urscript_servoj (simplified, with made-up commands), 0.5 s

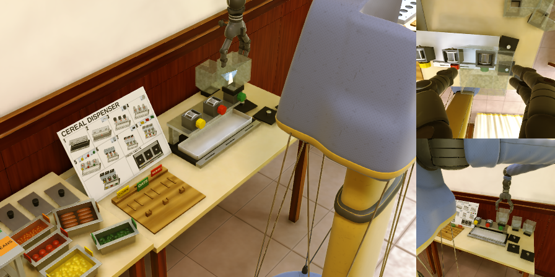R joints 95 53 -112 108 -72 -2 -124, 700 -352 353, -1 1 -100, -3 -100 -1, 114, tips 0 -72 176, 15 65 178, -15 65 178. Torso joints 946. Base. Camera -559 1402 1522, 50 -62 -60, -78 -63 1
servoj([1.6532, 0.9189, -1.9485, 1.8832, -1.2595, -0.0415, -2.1642])
rq_move(64)
set_thumb([0.000, -0.072, 0.176])
set_index([0.015, 0.065, 0.178])
set_middle([-0.015, 0.065, 0.178])
set_torso([0.946])
set_base([0.000, 0.000, 0.0000])

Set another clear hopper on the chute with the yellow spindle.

servoj([1.6782, 0.9151, -1.9566, 1.8850, -1.2742, -0.0202, -2.1586])
rq_move(44)
set_thumb([0.000, -0.075, 0.176])
set_index([0.015, 0.073, 0.178])
set_middle([-0.015, 0.073, 0.178])
set_torso([0.948])
set_base([0.000, 0.000, -0.0001])
